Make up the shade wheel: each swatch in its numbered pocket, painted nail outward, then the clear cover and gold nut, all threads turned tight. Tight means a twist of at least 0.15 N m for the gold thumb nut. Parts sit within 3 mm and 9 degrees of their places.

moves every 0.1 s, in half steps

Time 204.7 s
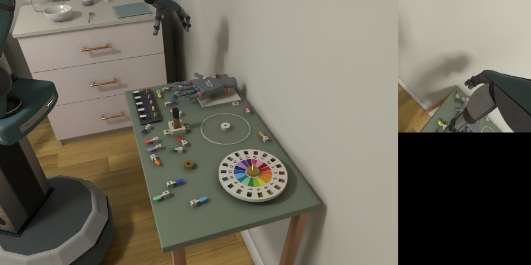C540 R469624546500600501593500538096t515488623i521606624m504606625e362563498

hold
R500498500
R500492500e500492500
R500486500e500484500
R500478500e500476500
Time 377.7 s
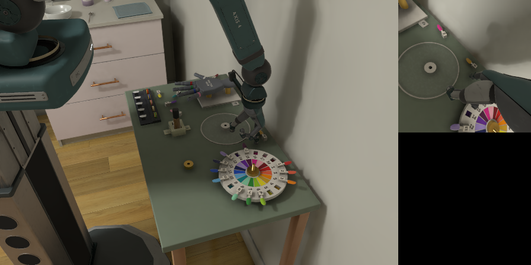C540 R523667441442580482576560524021t555546615i524630611m505534582e488532430

Rt500501500
hold
R500498500
R502490501
R504480502
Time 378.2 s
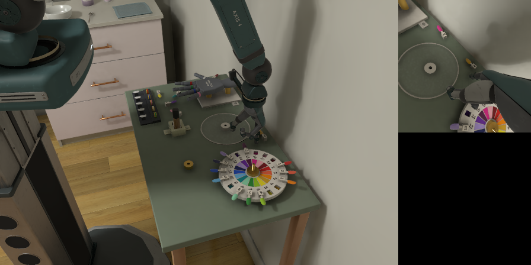C540 R523666441442580482576560524020t555547615i524630611m505534582e488531430

R512472499t500499500
R517470497
R518484495500502500500
R515498496
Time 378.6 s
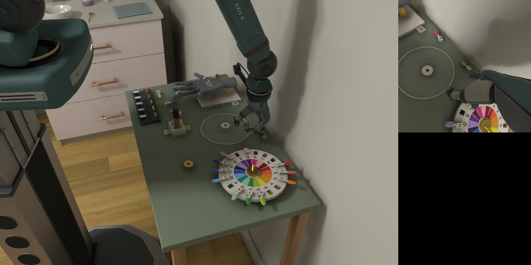C540 R526661440442580483576560523021t555546615i524630611m505534582e488528429

R510504498
R504504500t500501500
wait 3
Rt500499500
hold
hold
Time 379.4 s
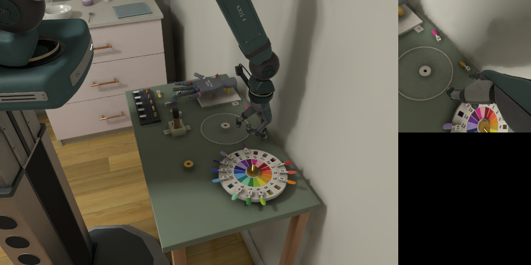C540 R527662440442580483576560523021t555546615i524630611m505534582e488530429

R499500506500502500500
R502500514500506500500t500501500
R507500525500510500500
R509500535500516500500
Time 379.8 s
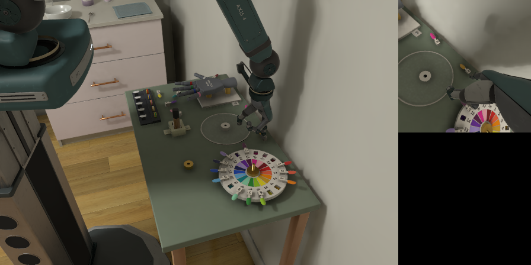C540 R528662444441580486577561519020t555547615i524630611m505534582e488530430

R511500549500520500500
R513502556501524498500t500499500
R511510553500522500500
R509518543500518500500
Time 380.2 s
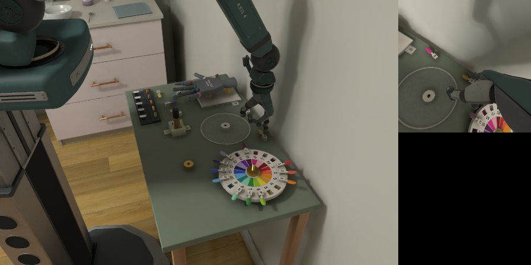C540 R531663456440580495579561506021t555546615i524630611m505534582e487534436

R507522525500512500500
R503522508t500501500
R498514495
R494506489
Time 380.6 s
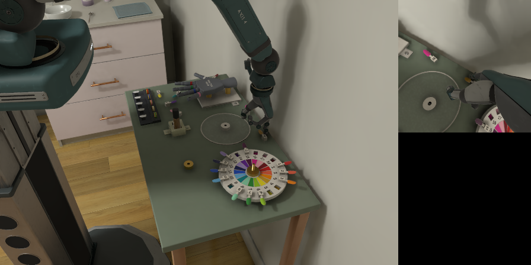C540 R531667457439580497579561503020t555547615i524630611m505534582e488538437

R490500483
R487498481t500499500
R482498481
R481500483
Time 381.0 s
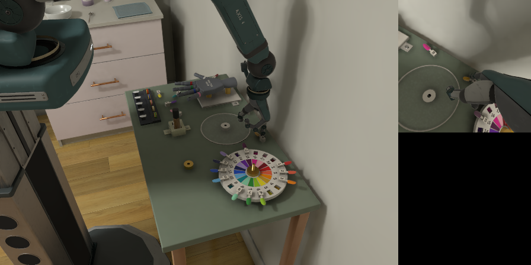C540 R528667453440580497580560503021t555546615i524630610m505534582e488536436

R480500487
R476500489t500501500
R475500491
R477500497
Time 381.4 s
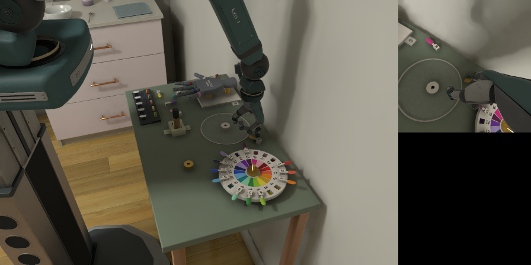C540 R523667451440580497580560503020t555547615i524630610m505534582e487533435

R483500499
R485500500500500500500t500499500
hold
hold
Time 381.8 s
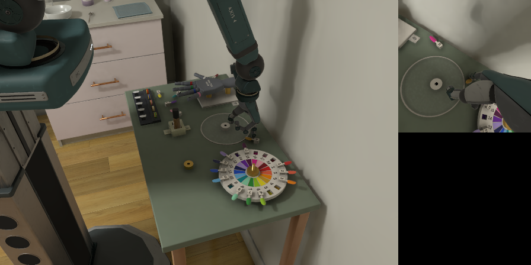C540 R520667451440580498580560503021t555546615i524630610m505534582e487531435

hold
R503488499t500501500
R503474497
R501468483500504500500
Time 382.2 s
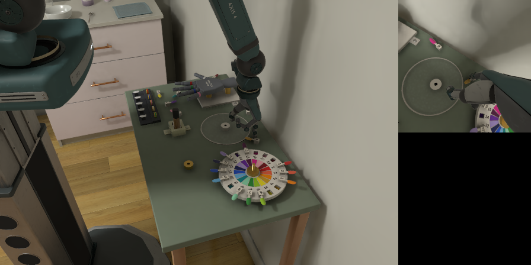C540 R521664451440580498580560503020t555547615i524630610m505534582e486529435

R493474466500508500500
R493486462500508500500t500499500
R493500471500506500500
R496504485
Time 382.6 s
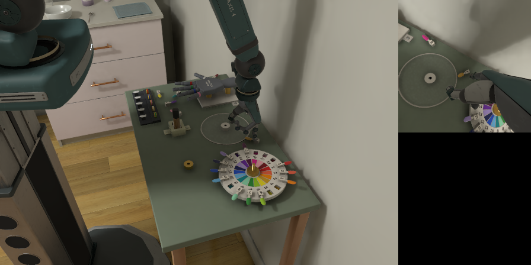C540 R520662444440580501580560499021t555546615i524630610m505534582e486525431

R500504496
Rt500501500
R500502500
hold
hold
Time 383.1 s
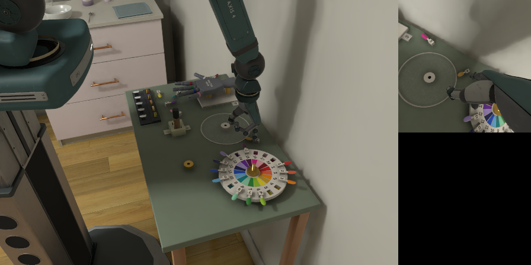C540 R520662444440580501580560499020t555547615i524631610m505534582e486525430

Rt500499500
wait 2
R501492503
R500486511500502500500t500501500
R500486530500504500500
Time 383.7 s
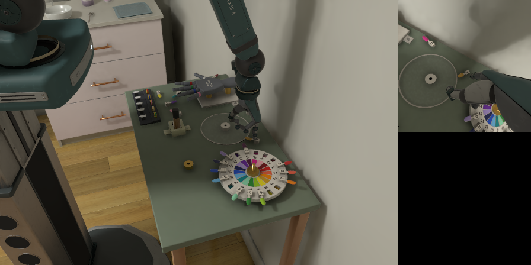C540 R520660446440580502580560498021t555546615i524631610m505534582e486524431

R498490554500508500500
R498494578500512500500
R497498595500514500500t500499500
R494500607500516500500
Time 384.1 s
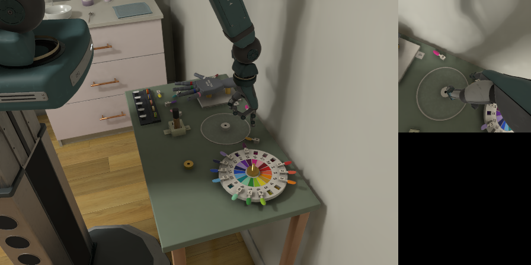C540 R519659463440580507579560491021t555546615i524631610m505534582e483525440

R496500608500518500500
R497502595500516500500
R497506577500514500500
R497510551500510500500t500501500
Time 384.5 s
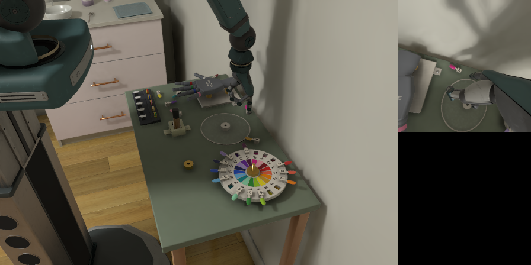C540 R519660482441580513578560482021t555546615i524631610m505534582e480529450

R498512530
R500510511
R501506503
hold
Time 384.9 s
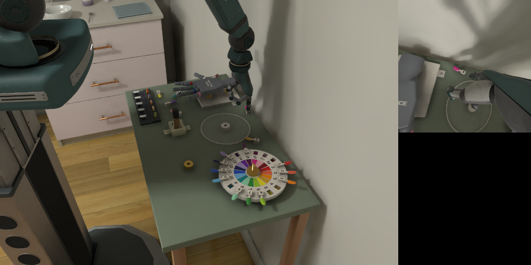C540 R519662485441580514578560482020t555547615i524631610m505534582e480532453

Rt500499500
R500500500
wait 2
R503500503
R508500508t500501500
R513502515
